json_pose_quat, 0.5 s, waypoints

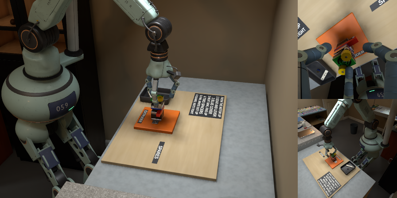R 477 128 136, 0 0 -100, -65 -76 0, 64, tips 0 -43 146, 37 21 146, -28 21 144. Base. Camera 1110 -698 717, -56 67 -49, 78 63 -3
{"arm": {"position": [0.477, 0.128, 0.136], "rotation": [0.001, 0.937, -0.348, 0.002], "gripper": 0.064, "thumb": [0.000, -0.043, 0.146], "index": [0.037, 0.021, 0.146], "middle": [-0.028, 0.021, 0.144]}, "base": [0.000, 0.000, 0.000]}

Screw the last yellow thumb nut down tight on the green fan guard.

{"arm": {"position": [0.475, 0.130, 0.158], "rotation": [0.002, 0.937, -0.349, 0.001], "gripper": 0.081, "middle": [-0.053, 0.028, 0.146]}, "base": [-0.001, 0.000, 0.000]}
